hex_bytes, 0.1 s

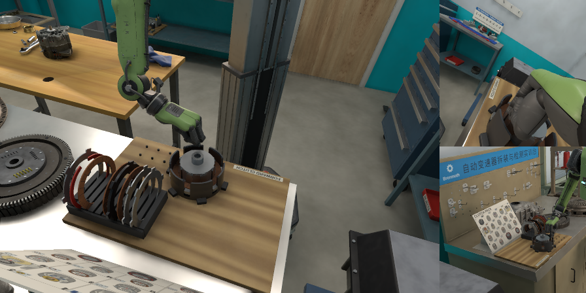R -29 512 589, 34 94 -5, 86 -33 -39, 0, tips 21 44 80, 17 48 124, 6 44 74, -10 40 66. Base. Camera 617, 5 66 75, 100 -7 0

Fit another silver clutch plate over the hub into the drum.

80182878D7EF88E7E9FFF800800800800800800800800800800800800800800800
